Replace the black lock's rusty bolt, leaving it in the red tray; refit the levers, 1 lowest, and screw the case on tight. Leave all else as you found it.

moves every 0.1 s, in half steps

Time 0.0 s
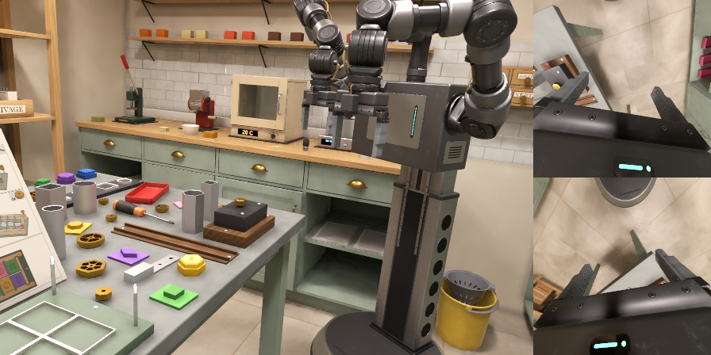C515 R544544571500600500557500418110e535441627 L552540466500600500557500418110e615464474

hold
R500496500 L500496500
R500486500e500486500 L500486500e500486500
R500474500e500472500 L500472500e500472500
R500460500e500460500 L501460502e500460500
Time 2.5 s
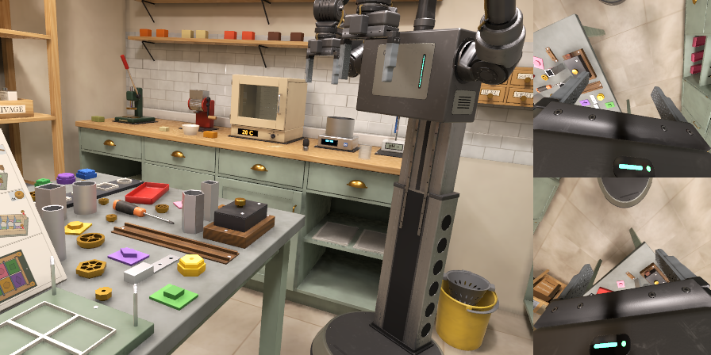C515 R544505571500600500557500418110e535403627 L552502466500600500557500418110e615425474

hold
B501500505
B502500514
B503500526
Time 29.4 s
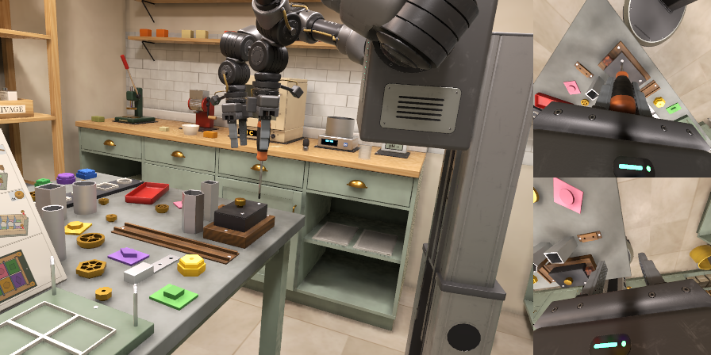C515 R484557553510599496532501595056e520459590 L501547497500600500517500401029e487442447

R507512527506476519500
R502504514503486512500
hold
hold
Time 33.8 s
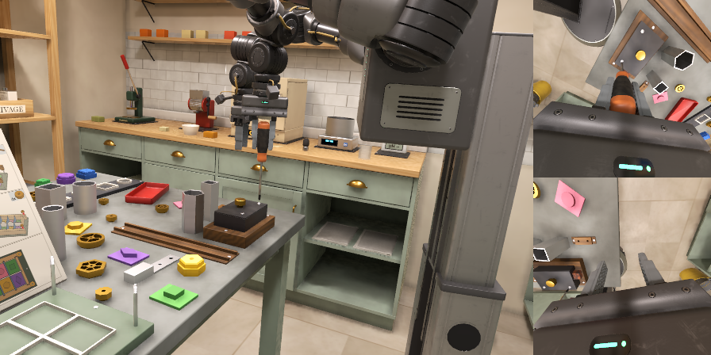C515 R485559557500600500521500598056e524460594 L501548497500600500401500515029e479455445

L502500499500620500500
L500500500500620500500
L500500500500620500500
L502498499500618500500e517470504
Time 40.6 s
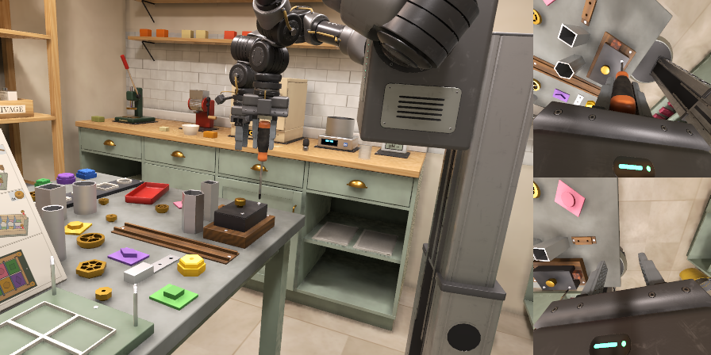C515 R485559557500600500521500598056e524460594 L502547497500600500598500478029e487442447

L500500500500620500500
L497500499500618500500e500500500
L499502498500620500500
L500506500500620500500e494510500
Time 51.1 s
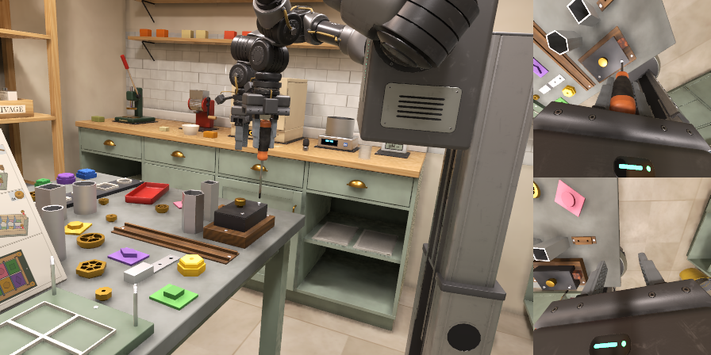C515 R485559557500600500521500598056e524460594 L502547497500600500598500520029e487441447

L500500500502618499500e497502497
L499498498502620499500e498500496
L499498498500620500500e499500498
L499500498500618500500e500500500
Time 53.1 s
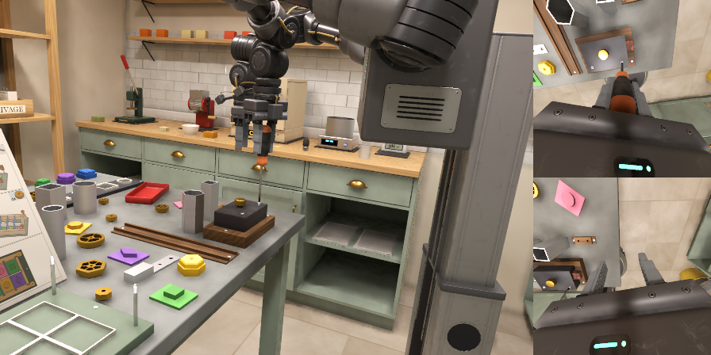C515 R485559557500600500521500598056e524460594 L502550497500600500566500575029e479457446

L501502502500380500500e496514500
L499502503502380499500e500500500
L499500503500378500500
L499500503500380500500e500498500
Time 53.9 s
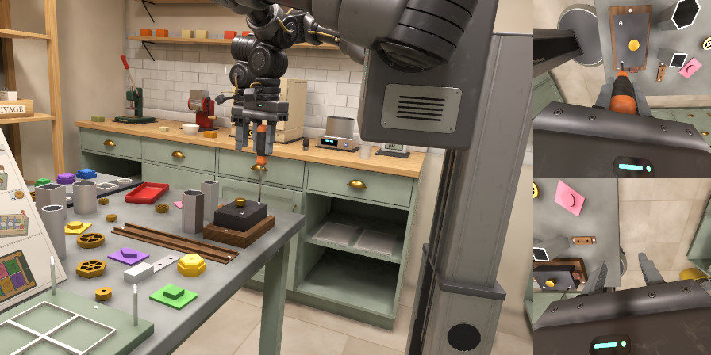C515 R485559557500600500521500598056e524460594 L501550497500600500416500555029e478459445

L500500500501380502500e503494501
L499500498501390502500
L499500498500428500500
L497500499500470500500
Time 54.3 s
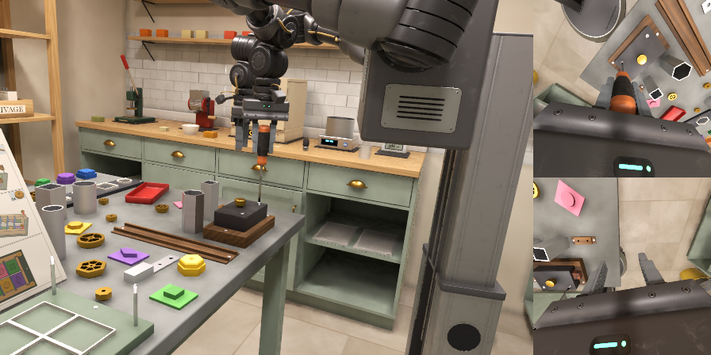C515 R485559557500600500521500598056e524460594 L501550497500600500401500485029e477459445

hold
L500500500
hold
L500496500
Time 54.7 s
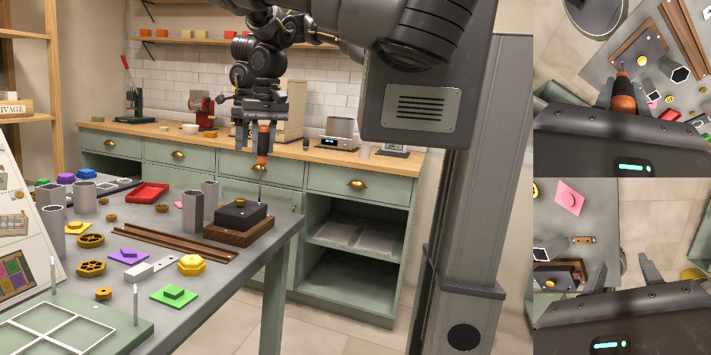C515 R485559557500600500521500598056e524460594 L501550497500600500402500482029e477460445

L500486500
L499474498500510500500
L498470494500528500500
L496476491500556500500e504466488
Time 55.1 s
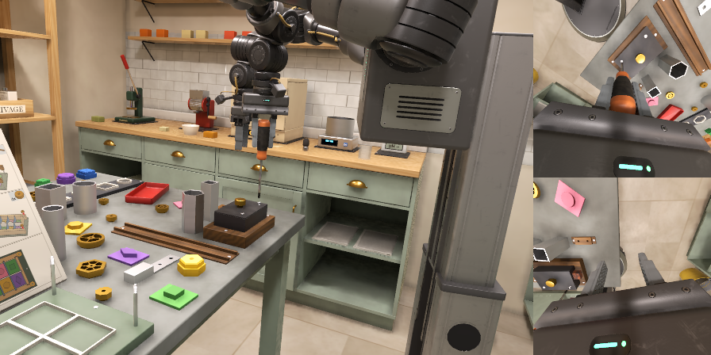C515 R485559557500600500521500598056e524460594 L501546497500600500400500491029e478456444

L494488485500584500500e503466486
L494498481500602500500e500472485
L492500482500608500500e498478486
L492500482500610500500e501478487
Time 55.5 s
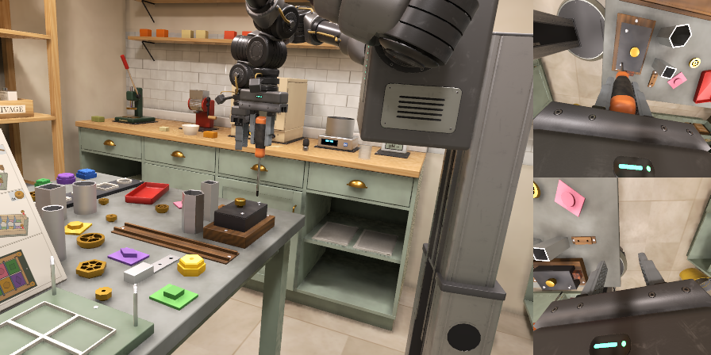C515 R485559557500600500521500598056e524460594 L500544493500600500417500555029e478450441

L492502482500610500500e501478487
L492502482500610500500e502480488
L493500483500610500500e504476488
L492502482500610500500e504476488
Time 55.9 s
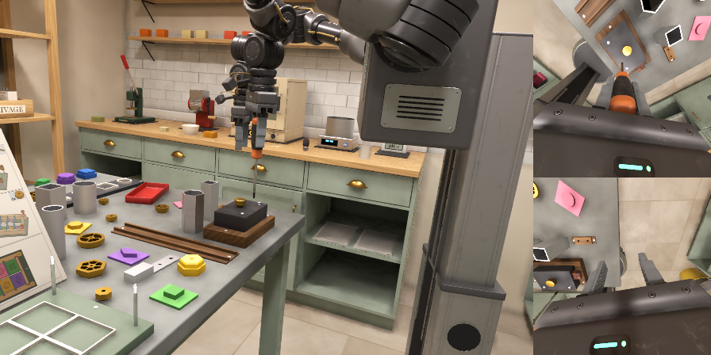C515 R485559557500600500521500598056e524460594 L498545490500600500481500598029e479446439

L492500482500610500500e504478488
L492500482500610500500e504480490
L492502482500610500500e504480490
L493502483500610500500e504480490
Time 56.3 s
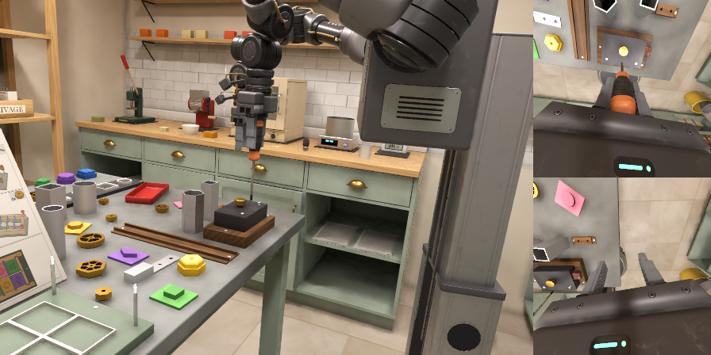C515 R485559557500600500521500598056e524460594 L496545486500600500557500582029e479441437

L492500482500610500500e505480491
L492500482500610500500e507480491
L492500482500610500500e507480491
L493502483500612500500e508482492
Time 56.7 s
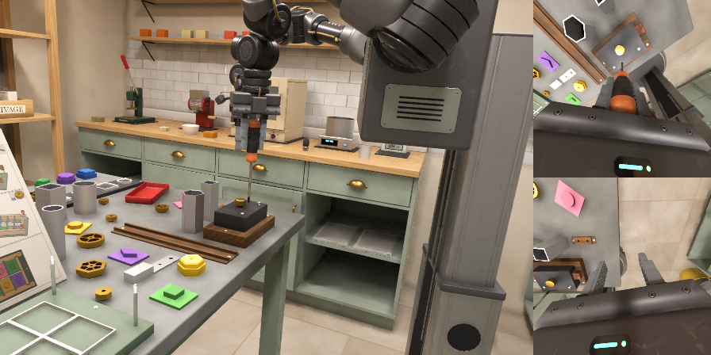C515 R485559557500600500521500598056e524460594 L495546482500600500598500518029e481437435

L493500483500612500500e506482493
L492502482500612500500e506482493
L492502482499610498500e506482493
L492502482499610498500e500492489
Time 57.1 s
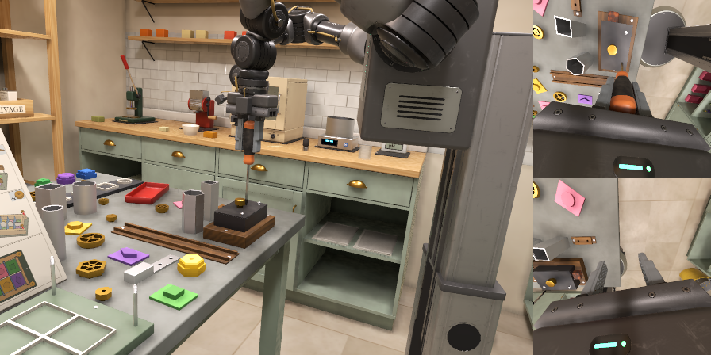C515 R485559557500600500521500598056e524460594 L493546479500600500581500442029e482434434

L492500482500610500500e491500482
L493500483500598500500e491502484
L495500487500576500500
L497500493500548500500
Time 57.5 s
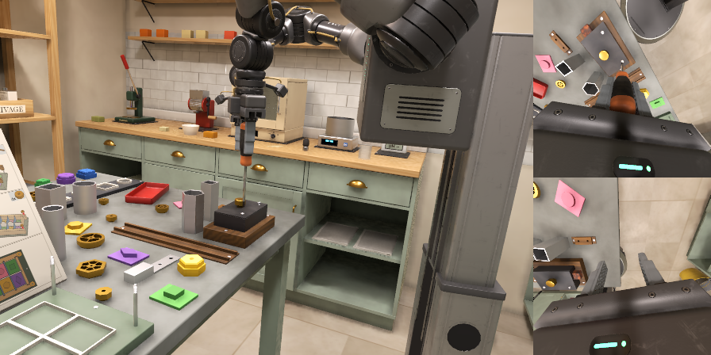C515 R485559557500600500521500598056e524460594 L492546475500600500526500404029e481434431

hold
L500500500500506500500
hold
hold
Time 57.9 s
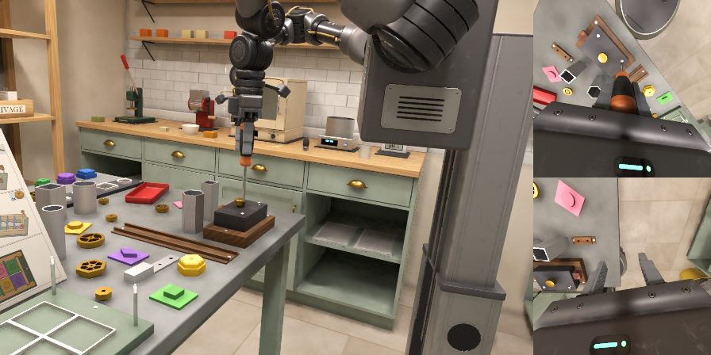C515 R485559557500600500521500598056e524460594 L492547475500600500517500401029e481433431

L499510498
L500520500
L500524500
L500518500500492500500e483528501
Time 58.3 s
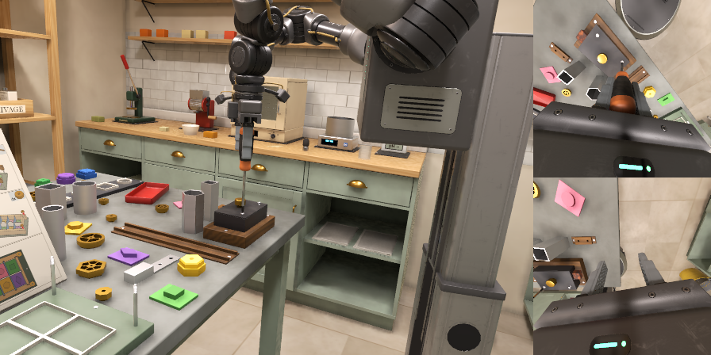C515 R485559557500600500521500598056e524460594 L491550475500600500517500401029e480436432

L502510499500452500500e475532491
L502506499500408500500
L501506497502386499500
L501506497502380499500
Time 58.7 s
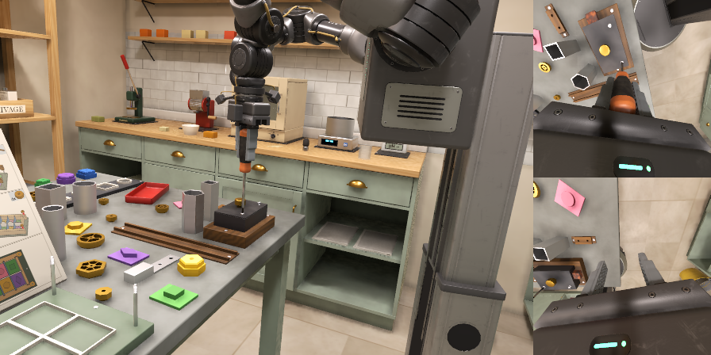C515 R485559557500600500521500598056e524460594 L492550475500600500565500424029e476441430

L502506499500378500500
L501504502500378500500e490518496
L500504500500378500500
L502504499500380500500
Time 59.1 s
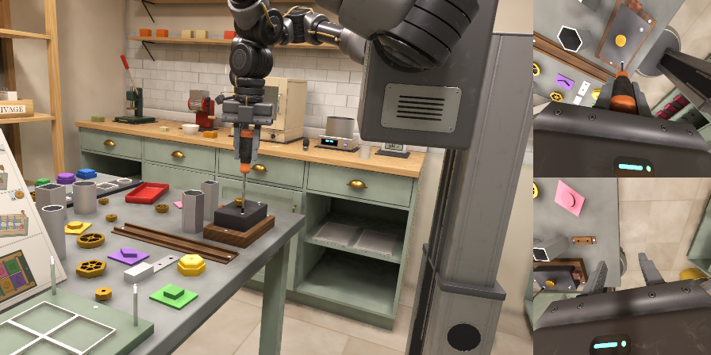C515 R485559557500600500521500598056e524460594 L492551475500600499600500499029e473445429

L502504499502380499500e488520492
L500504500502380499500
L501504502500378500500
L501504502500378500500e493516499
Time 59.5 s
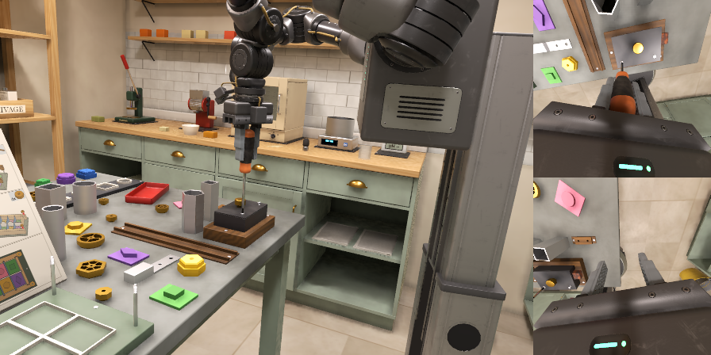C515 R485559557500600500521500598056e524460594 L492551475500600500566500575029e471449427

L501504502500378500500
L500504500500380500500
L498504501500380500500
L498504501502380499500e491518493
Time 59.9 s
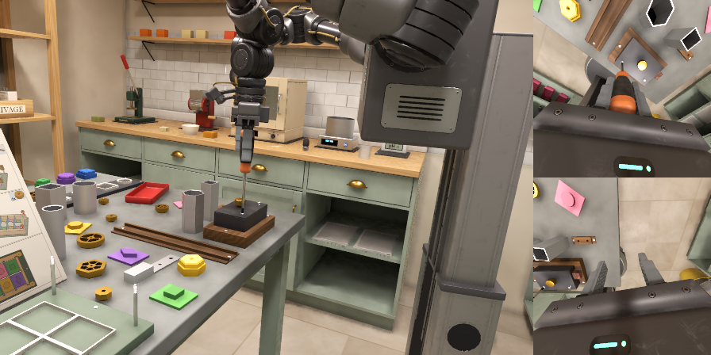C515 R485559557500600500521500598056e524460594 L492551476500600500487500599029e470452427

L498504501502378499500e497506497
L500504500500380500500
L498504501500380500500
L498502501500380500500e494516496
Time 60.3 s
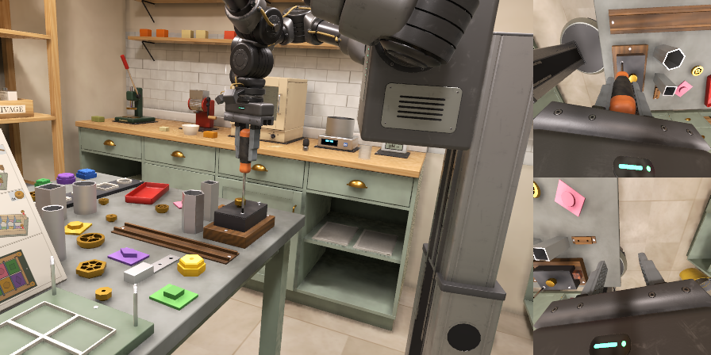C515 R485559557500600500521500598056e524460594 L492551476500600500417500555029e469454426

L498502501500378500500
L499502498500388500500
L499502498500428500500
L500502500500470500500
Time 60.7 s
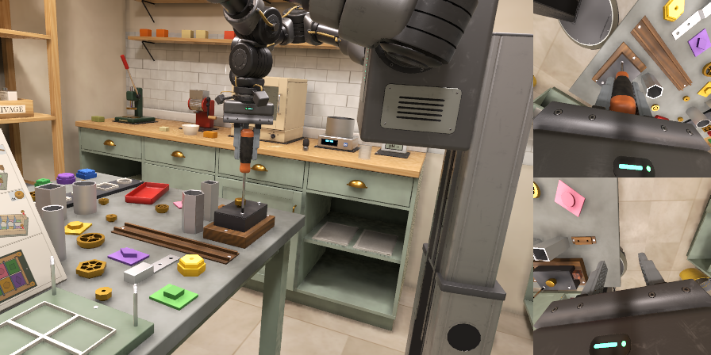C515 R485559557500600500521500598056e524460594 L492551476500600500401500485029e468457425

hold
hold
hold
L499490498
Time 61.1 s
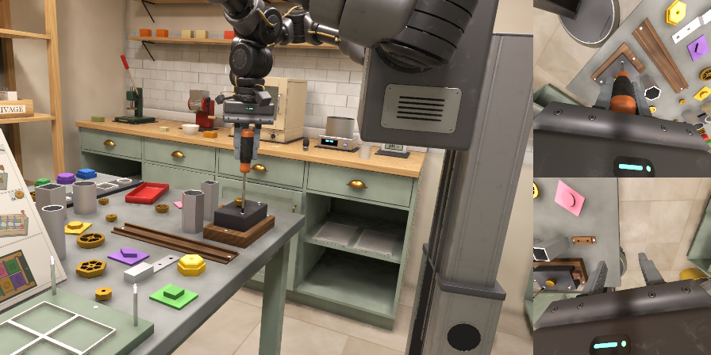C515 R485559557500600500521500598056e524460594 L492551476500600499402500483029e468457426

L499478498502508499500
L502480499502548499500e507472495
L502490499500592500500
L502498499500614500500
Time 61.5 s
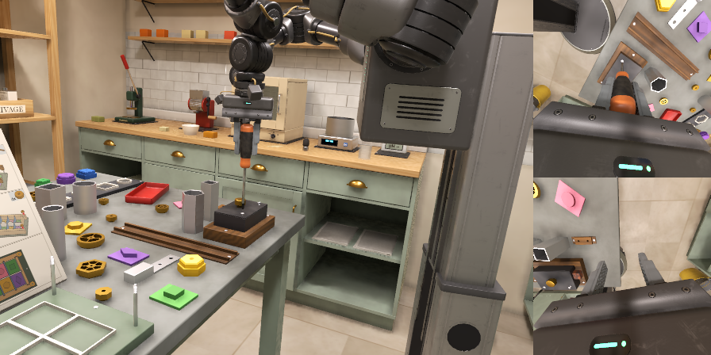C515 R485559557500600500521500598056e524460594 L492547475500600500401500516029e469453425

L500500500500616500500
L500500500500618500500e509480505
L500500500500620500500
L502498499500620500500
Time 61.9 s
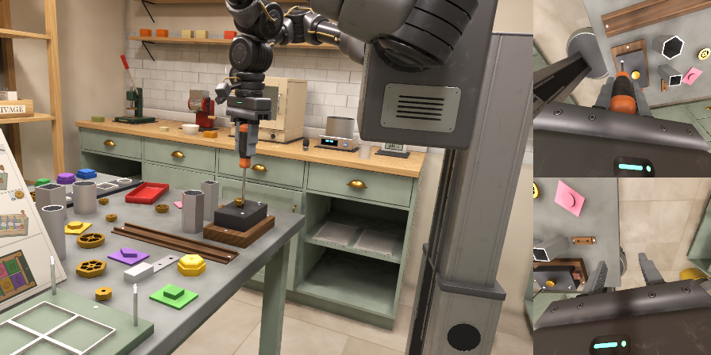C515 R485559557500600500521500598056e524460594 L492548476500600500446501584029e470450426

L502498499500620500500
L502500499502618499500e510480502
L501500497502620499500
L499498498500618500500
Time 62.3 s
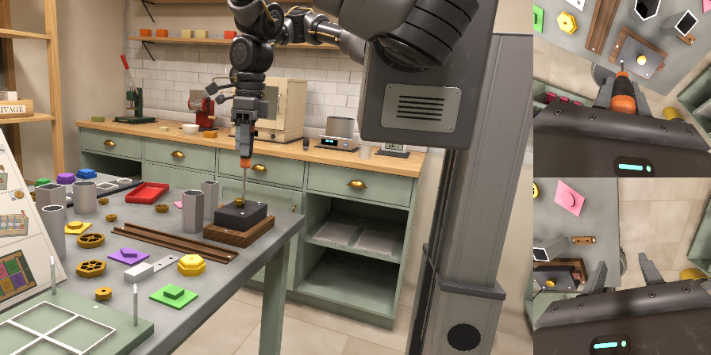C515 R485559557500600500521500598056e524460594 L492548475500600500528500596029e472446426

L501498497500620500500
L499500498500620500500
L500500500502620499500e510482504
L500498500502618499500
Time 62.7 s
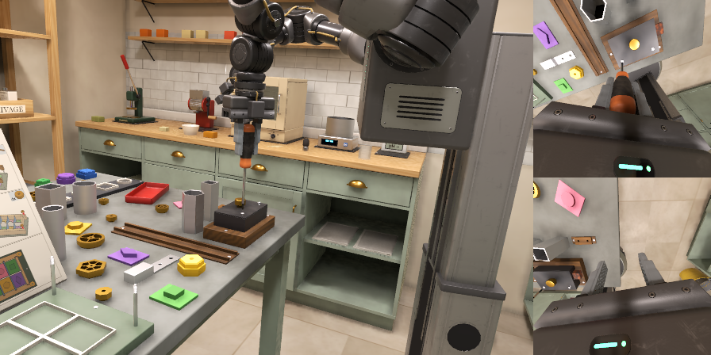C515 R485559557500600500521500598056e524460594 L492548475500600500591500541029e474443427

L499498498500620500500
L500500500500620500500
L500500500500620500500e514482507
L500498500500620500500
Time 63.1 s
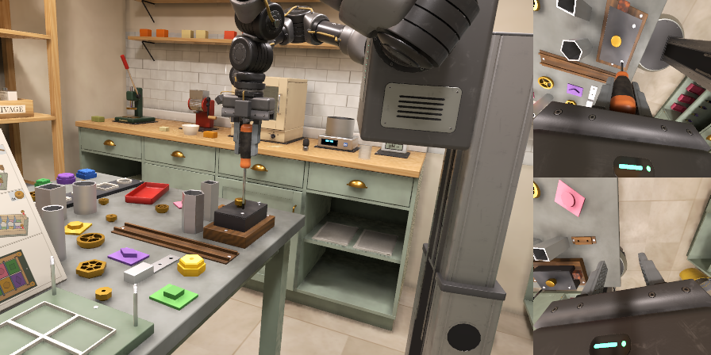C515 R485559557500600500521500598056e524460594 L492548475500600500591500458029e476440429

L499500498500620500500
L500504500500620500500
L500510500502614499500e511492511
L498516501500572500500
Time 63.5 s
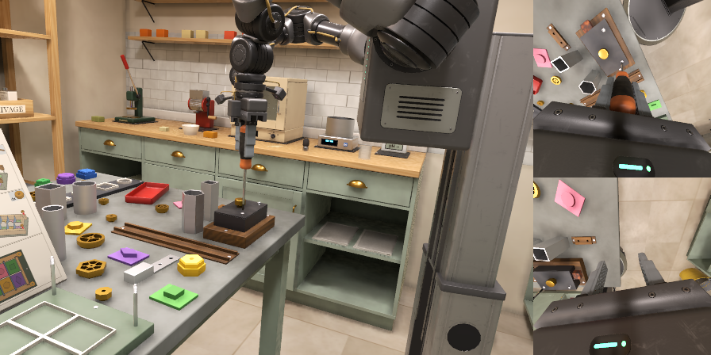C515 R485559557500600500521500598056e524460594 L492549475500600500529500404029e478437430

L500516500500520500500
L500510500500456500500
L502504499500410500500
L501504497500386500500
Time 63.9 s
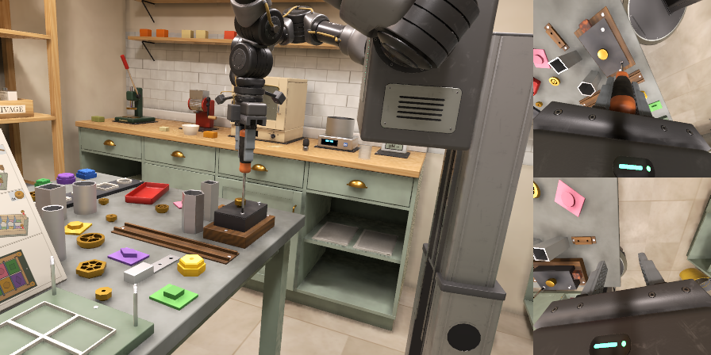C515 R485559557500600500521500598056e524460594 L492550475500600499547500412029e477439431

L501504497502378499500e485518491
L501504497502378499500
L502504499500380500500
L501504502500378500500
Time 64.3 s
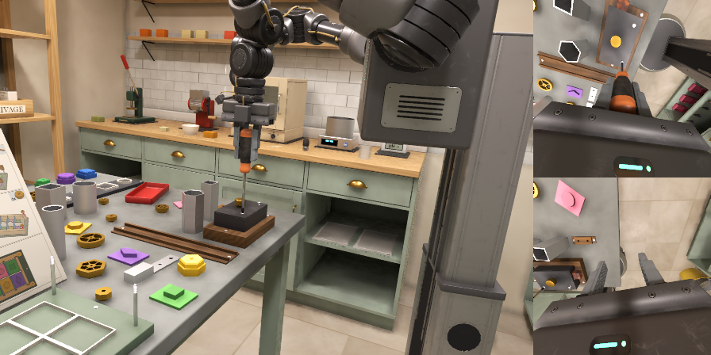C515 R485559557500600500521500598056e524460594 L492550475500600500597500477029e475443429

L500504500500378500500e489518494
L500504500502378499500
L500502500502380499500
L500502500500378500500
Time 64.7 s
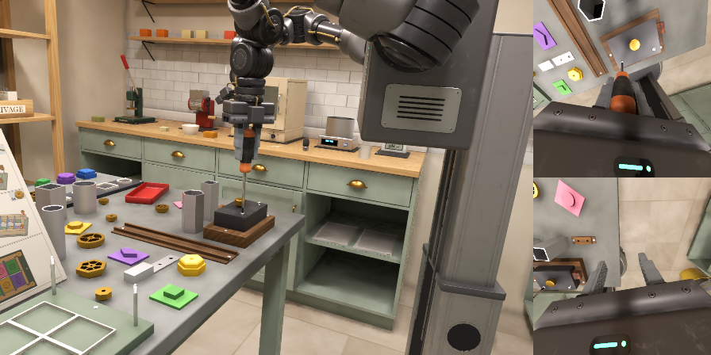C515 R485559557500600500521500598056e524460594 L492550475500600500581500559029e472446428

L501502502500378500500e492516497
L501502502500378500500
L501502502500378500500
L500502500500380500500e489520494
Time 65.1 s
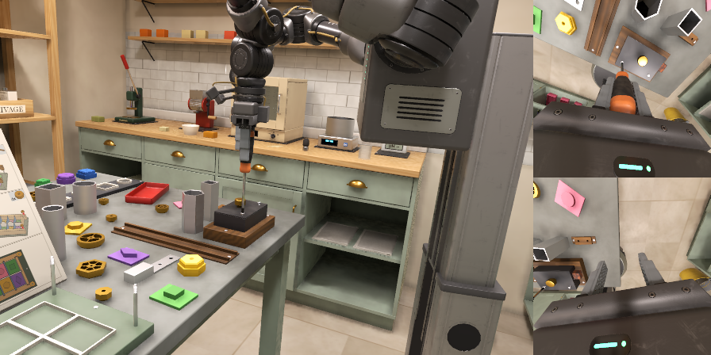C515 R485559557500600500521500598056e524460594 L492550475500600499508501600029e471450427

L500502500502380499500
L498502501502378499500e491516493
L498502501500378500500
L498502501500378500500
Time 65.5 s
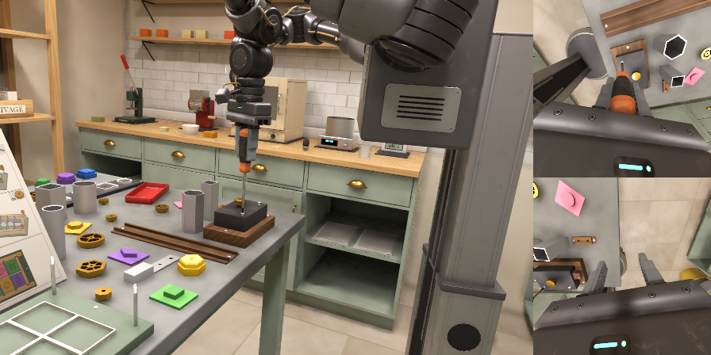C515 R485559557500600500521500598056e524460594 L492550476500600500430500572029e469453426

L500502500500378500500
L500502500500378500500e495516498
L499502498500386500500
L499502498500426500500
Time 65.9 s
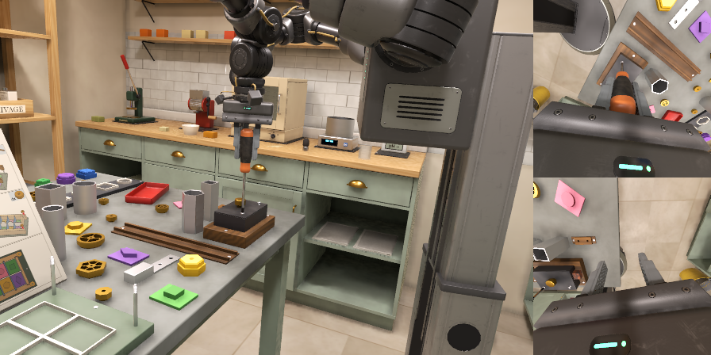C515 R485559557500600500521500598056e524460594 L492550476500600500400500496029e468456426

L499502498500468500500
hold
hold
L500488500500500500500
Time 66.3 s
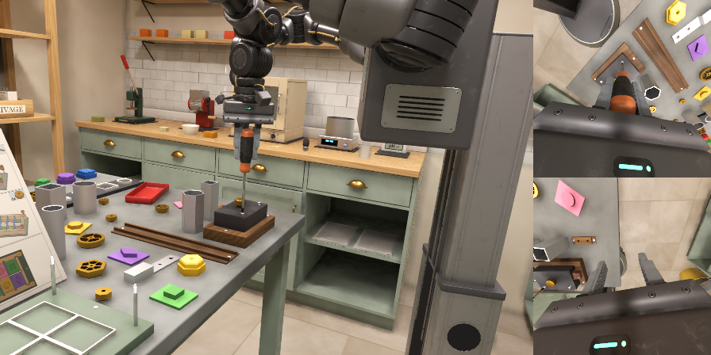C515 R485559557500600500521500598056e524460594 L492550476500600500402500483029e467457425

L500478500500508500500
L500480500500548500500
L502490499500590500500
L502498499500612500500e507480501
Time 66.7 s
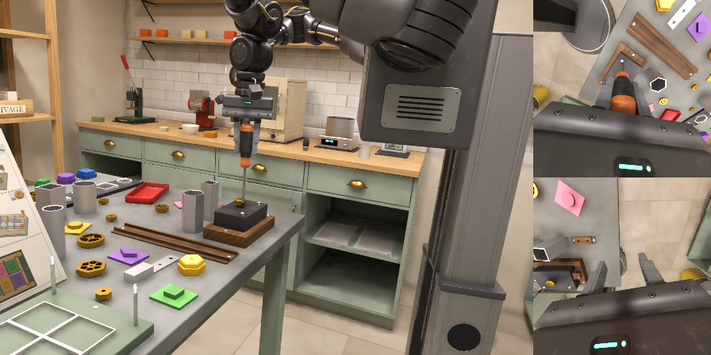C515 R485559557500600500521500598056e524460594 L492547476500600500401500515029e468454425

L502500499500618500500
L500500500500620500500
L502498499500620500500e507480501
L501500497500620500500
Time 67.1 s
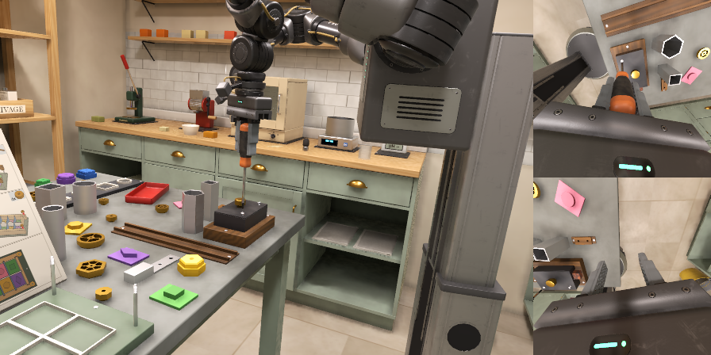C515 R485559557500600500521500598056e524460594 L492547476500600500446500584029e470450426

L501500497500620500500
L502500499500618500500e508482503
L500498500502620499500
L499498498500620500500
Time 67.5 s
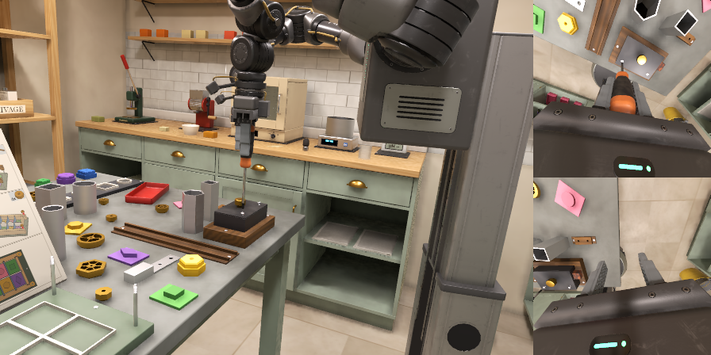C515 R485559557500600500521500598056e524460594 L492547476500600500529500596029e472447426

L499500498500618500500e510482502
L501500497500618500500
L499498498500620500500
L500498500500620500500
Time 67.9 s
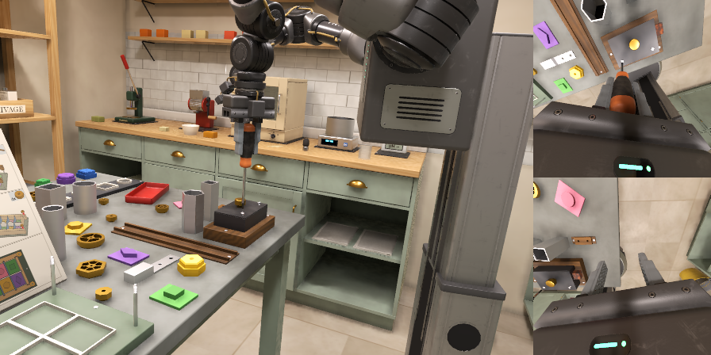C515 R485559557500600500521500598056e524460594 L492547475500600500591500541029e473443427

L500498500500620500500e511482506
L499500498500618500500
L499500498500620500500
L500500500500620500500e511484506
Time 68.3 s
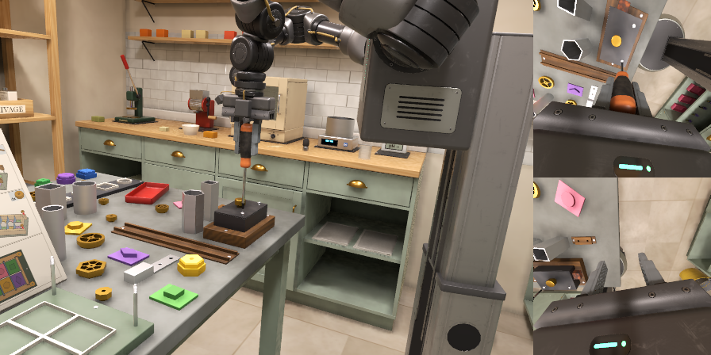C515 R485559557500600500521500598056e524460594 L492547475500600500591500458029e475440428

L498500501500620500500
L498504501500618500500e513484510
L500510500499612498500
L500514500499572498500
